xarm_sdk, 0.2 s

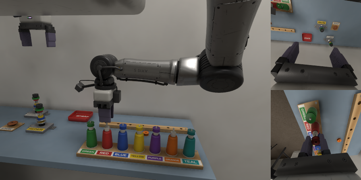R 335 11 133, 1 0 -100, 100 8 1, 24. L 405 302 368, 0 0 -100, 0 100 0, 94. Base. Camera -161 -188 378, 94 19 -27, 20 -98 2
right.set_servo_cartesian([334.9, 10.5, 132.5, 179.6, -0.1, 94.7])
right.set_gripper_position(219)
left.set_servo_cartesian([404.9, 302.2, 368.0, 180.0, 0.0, -179.9])
left.set_gripper_position(850)
base.move(0.0, 0.0, 0.0)

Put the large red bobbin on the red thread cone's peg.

right.set_servo_cartesian([332.5, 9.9, 125.6, 179.5, -0.1, 94.7])
right.set_gripper_position(166)
base.move(0.1, 0.0, 0.0)
